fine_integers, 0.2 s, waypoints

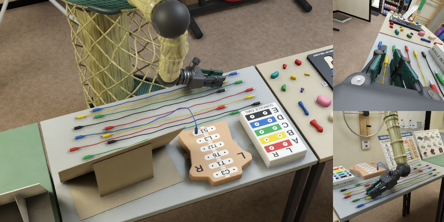R 554 -145 34, 64 69 -35, 74 -68 0, 20. Camera 1133 -1498 1464, -35 57 -74, 86 50 -2
55446,-14488,3354,-20704,-9095,-14410,1988

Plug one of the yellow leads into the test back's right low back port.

55708,-14270,2931,-20713,-9094,-14406,1988
